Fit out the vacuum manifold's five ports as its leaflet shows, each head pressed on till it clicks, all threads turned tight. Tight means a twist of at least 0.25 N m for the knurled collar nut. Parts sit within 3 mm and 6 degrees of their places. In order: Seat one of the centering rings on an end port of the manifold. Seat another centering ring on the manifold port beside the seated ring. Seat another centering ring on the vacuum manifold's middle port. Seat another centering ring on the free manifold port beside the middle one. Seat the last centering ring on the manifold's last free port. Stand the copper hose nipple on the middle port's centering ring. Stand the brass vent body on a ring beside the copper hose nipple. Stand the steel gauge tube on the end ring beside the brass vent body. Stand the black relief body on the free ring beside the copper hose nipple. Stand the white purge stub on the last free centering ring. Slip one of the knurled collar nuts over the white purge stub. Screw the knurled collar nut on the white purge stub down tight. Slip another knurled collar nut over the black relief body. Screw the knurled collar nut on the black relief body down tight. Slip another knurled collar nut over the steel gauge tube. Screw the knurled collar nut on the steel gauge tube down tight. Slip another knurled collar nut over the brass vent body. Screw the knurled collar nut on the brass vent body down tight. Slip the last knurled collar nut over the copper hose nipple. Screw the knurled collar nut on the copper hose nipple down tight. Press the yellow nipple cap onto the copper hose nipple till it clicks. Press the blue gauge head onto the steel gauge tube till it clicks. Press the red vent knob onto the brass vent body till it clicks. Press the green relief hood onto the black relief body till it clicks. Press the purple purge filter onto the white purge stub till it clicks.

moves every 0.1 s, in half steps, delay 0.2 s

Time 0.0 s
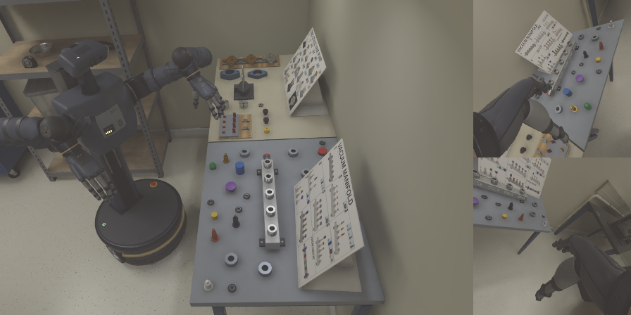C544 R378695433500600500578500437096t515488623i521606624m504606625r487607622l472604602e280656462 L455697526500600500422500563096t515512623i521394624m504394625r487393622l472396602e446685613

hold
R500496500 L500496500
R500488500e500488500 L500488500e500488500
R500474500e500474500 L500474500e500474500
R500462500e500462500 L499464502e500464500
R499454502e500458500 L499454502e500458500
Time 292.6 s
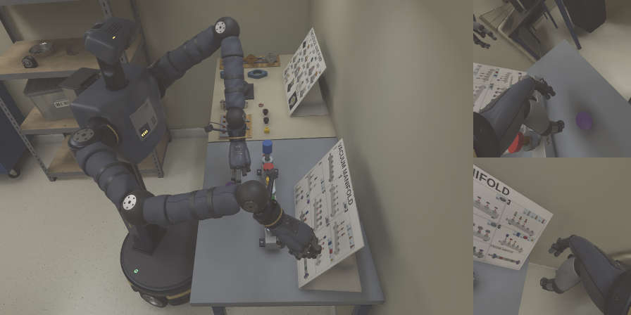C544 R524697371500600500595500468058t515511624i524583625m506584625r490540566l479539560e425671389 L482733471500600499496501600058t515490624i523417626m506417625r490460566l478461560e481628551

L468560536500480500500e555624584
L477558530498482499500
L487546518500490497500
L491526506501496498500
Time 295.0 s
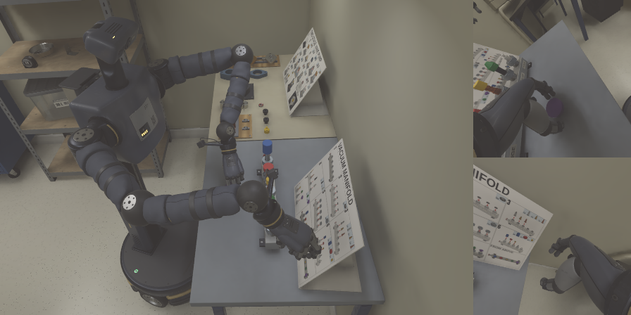C544 R524697371500600500595500468058t515511624i524583625m506584625r490540566l479539560e425671389 L475755480500600500481500598058t516490624i523417626m506417625r490460566l478461560e492662567

hold
hold
L498498499
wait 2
L500500500
hold
Lt499495500i500504500m500504500
Lt499494500m500505500
Li500504500m500505500
Lt500496500i500505500m500505500
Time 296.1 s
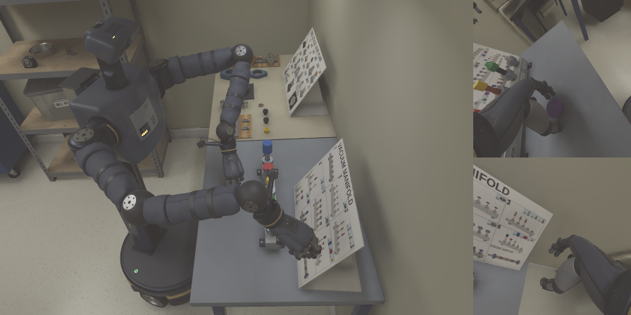C544 R524697371500600500595500468058t515511624i524583625m506584625r490540566l479539560e425671389 L475755479500600500481500598056t515489624i523418626m506418625r490460566l478461560e492662566

Lt500496500i500505500m500505500
Li500505500m500505500
Lt500497500i500506500m500505500
Lt500501500i500506500m501500500
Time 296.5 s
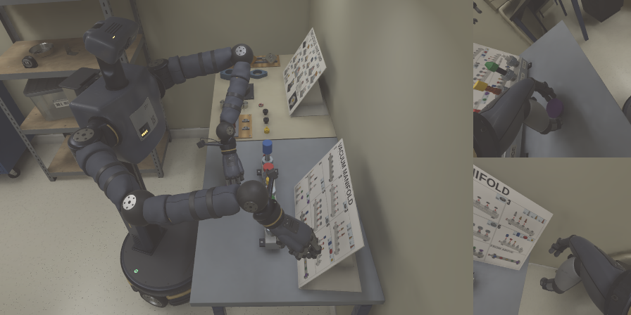C544 R524697371500600500595500468058t515511624i524583625m506584625r490540566l479539560e425671389 L475755479500600500481500598043t515483624i523424626m506425625r490460566l478461560e492662566

Li500503500m500499500
Lt501489499i500504499m500505499r500500499l501500499
Lt502477496i499508498m499510497r500500497l501500497
Lt502482497i499507498m500508498
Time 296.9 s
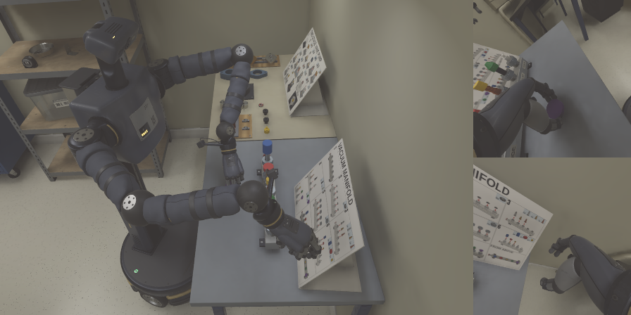C544 R524697371500600500595500468058t515511624i524583625m506584625r490540566l479539560e425671389 L475755479500600500481500598041t515484624i523429626m506427625r490460566l478461560e492662566

L500496500t502482496i499509497m500508497r500500497l501500497
L500482497t502481495i499510497m500509497r500500497l501500498
L498464493t501480495r500500497l500500498
L494442475500498500500i499510498m500509497r500500497l500500498e491440476
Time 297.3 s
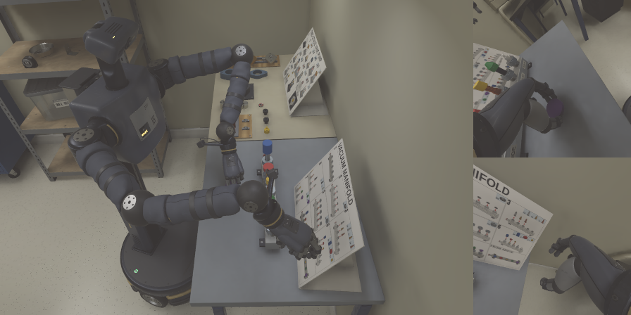C544 R524697371500600500595500468058t515511624i524583625m506584625r490540566l479539560e425671389 L475755479500600500481500598037t515480624i524428625m506428625r490460563l479461557e492661566

L492426457500496500500t501479495i499511498m500510497r500500497l500500498
L497422438502496501500l500499498
L505428424502496501500t502478495r500499498l500499498
L515436416500494500500t502477495
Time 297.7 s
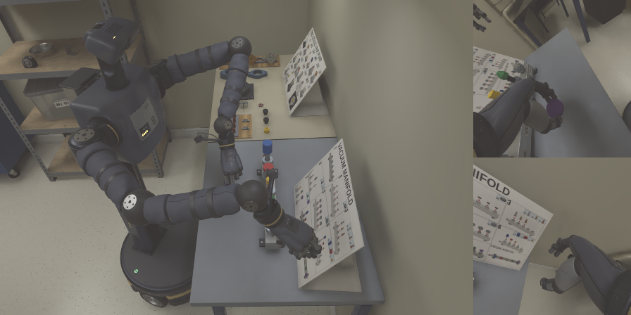C544 R524697372500600500595500468058t515511624i524583625m506584625r490540566l479539560e425671389 L474743474500600500479500598037t515480624i524429625m506428625r491460559l479461554e490650562

L528444413498494499500t502477494i498512497l500499499e476460432
L540452413498494499500t502476494m499511496r499499499l500499499e494500448
L548460413500494500500e512542461
L557470418500492500500t503474493i498513497m500512496r499499499l500499499e515556464
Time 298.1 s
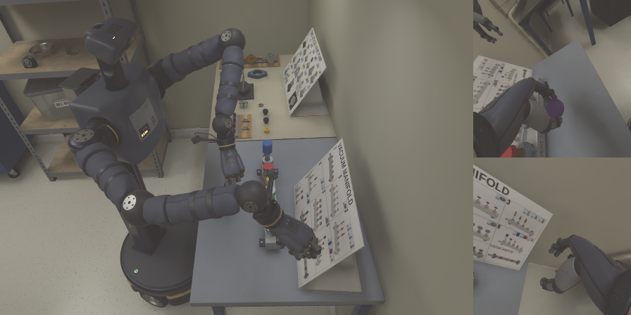C544 R523697371500600500595500468058t515511624i524583625m506584625r490540566l479539560e425671389 L477729456500600500475500597037t515480624i524429625m506428625r491459557l479459552e484637546

L566476422500492500500t503473492i499514496m500513496r500498499e505546454
L570480423500494500500e496538445
L574482425498494499500e493540440
L577488430498492499500e490546440
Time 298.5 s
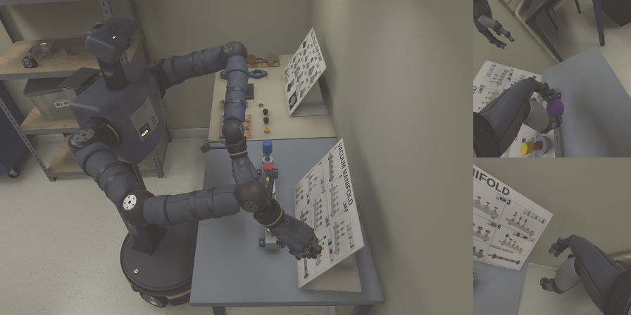C544 R524697371500600500595500468058t515511624i524583625m506584625r490540566l479539560e425671389 L490722438500600501470499595036t515480624i524429625m506428625r490458556l478458551e486646537

L576496439498492499500e488556439
L562508457e490560450
L543516472500496497500e491554466
L522512487e494530481
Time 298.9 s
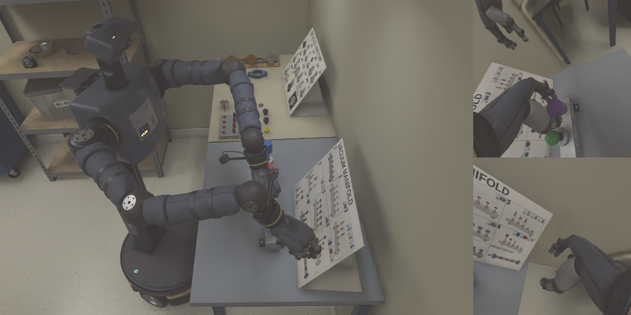C544 R524696371500600500595500468058t515511624i524583625m506584625r490540566l479539560e424671389 L506719423499600501466499594036t515480624i524429625m506428625r490457556l478458551e484657523

hold
L502498501
L500500503498500499500
hold
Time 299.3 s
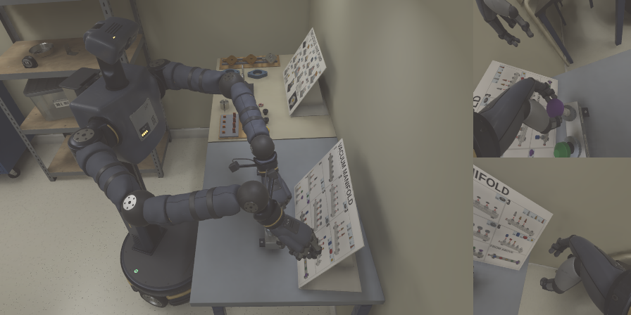C544 R524697371500600500595500468058t515511624i524583625m506584625r490540566l479539560e425671389 L512721419500600501464499593036t515480624i524429625m506428625r490457556l478458551e483664518

hold
L501512498
L501522498e501528498
L500526500e503534500
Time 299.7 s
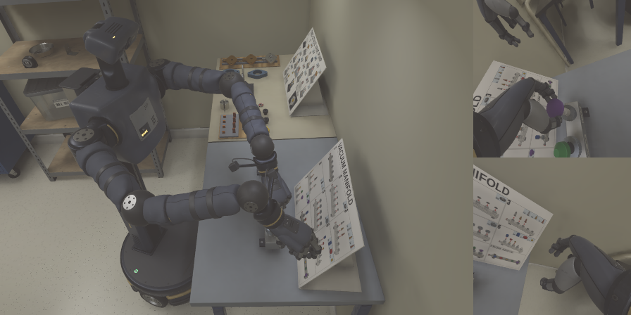C544 R524697371500600500595500468058t515511624i524583625m506584625r490540566l479539560e425671389 L512722419500600500464500593036t515480624i524429625m506428625r490457556l478458551e483664518

L502522501e502522501
Le501512498
L500504500
L500506500
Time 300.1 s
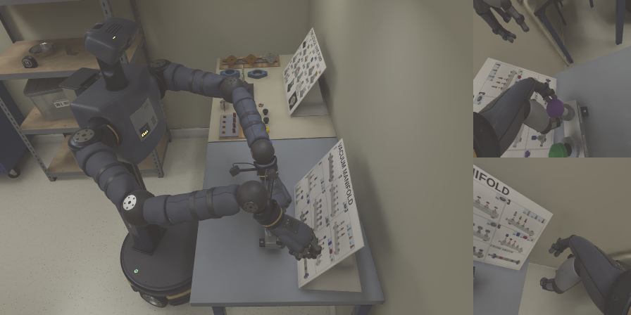C544 R524697371500600500595500468058t515511624i524583625m506584625r490540566l479539560e425671389 L512726419500600500464500593036t515480624i524429625m506429625r490457556l478458551e483669518

L500512500
Re500502500 L500514500e500520500
L502518501e500528503
L502522501e500524500
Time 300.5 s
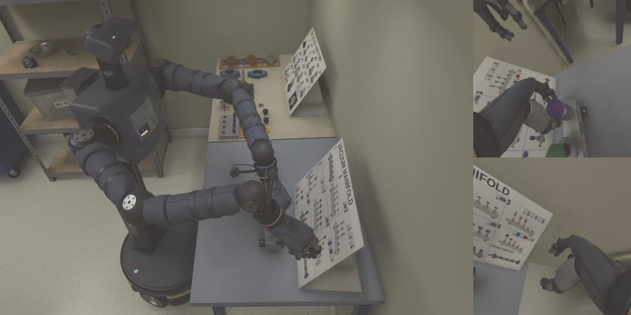C544 R523697371500600500595500468058t515511624i524583625m506584625r490540566l479539560e425671389 L512728419500600500464500593036t515480624i524429625m506429625r490457556l478458551e483671518

L502524501e500520497
L502526501
L502524501
L502512501
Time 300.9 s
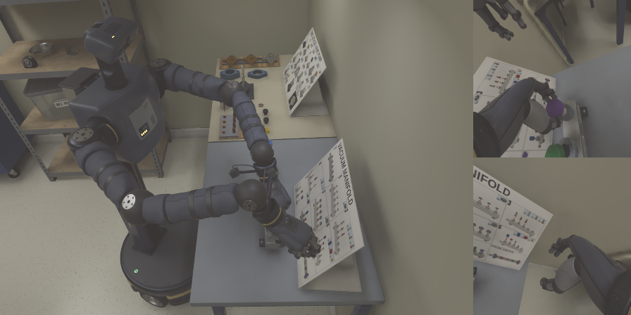C544 R523696372500600500595500468058t515511624i524583625m506584625r490540566l479539560e425671389 L512728419501600499464501593036t515480624i524430625m506429624r490457556l478458551e483674518

L502502501
L502496501
L502492501
hold
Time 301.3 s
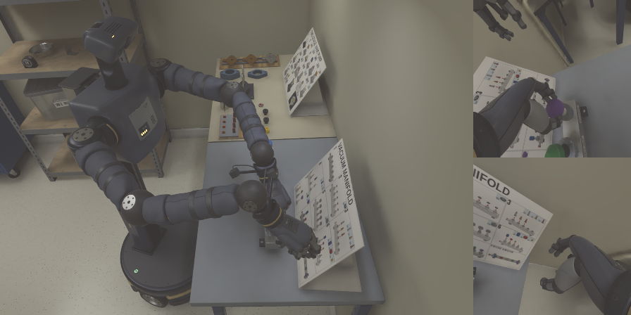C544 R523697371500600500595500468058t515511624i524583625m506584625r490540566l479539560e425671389 L512728419500600500464500593036t515480624i524430625m506429625r490457556l478458551e483674518

hold
Lt501479495i498510498m500509497
Lt500493499i499503499m500503499
Lt500501500i500499500m500499500
Lt500502500i500498500m500498500
Lt500503500i500497500m500497500
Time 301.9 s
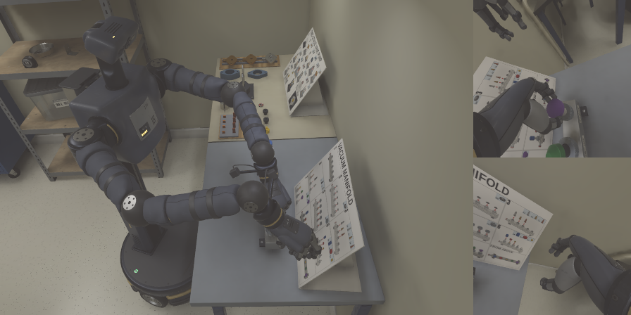C544 R524697371500600500595500468058t515511624i524583625m506584625r490540566l479539560e425671389 L512728419500600500464500593038t515482624i524429625m506428625r490457556l478458551e484674519

L499498502t500503500i500496500m500496500
Lt500507500i500491500m500491500r500502504l500502504
Lt500505500r500501504l500501503
Lr500502507l501502506
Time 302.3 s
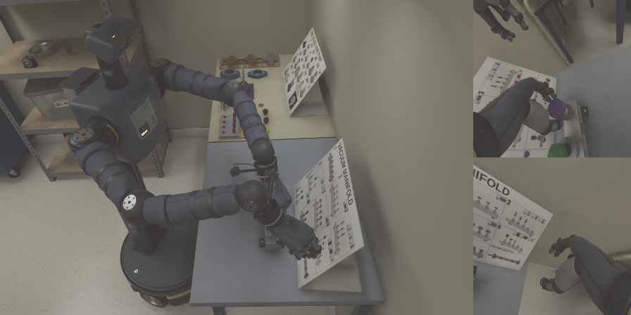C544 R524697371500600500595500468058t515511624i524583625m506584625r490540566l479539560e425671389 L512727419500600500464500593046t516485624i524424625m506424625r490457556l478458551e484674519

Lm500498500l501500503
Lr500500504l500500503
Lr500500502l500500502
Lr500500502
